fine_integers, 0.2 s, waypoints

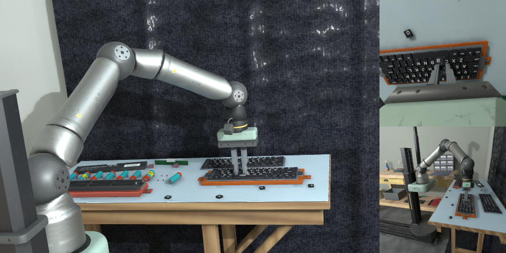R 548 -347 32, 0 0 -100, 0 100 0, 14. Camera -1032 -644 548, 94 26 -23, 24 -96 -10
54810,-34706,3168,-45,31376,-63,1403

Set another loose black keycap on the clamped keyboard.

54811,-34731,3125,-43,31377,-62,2903
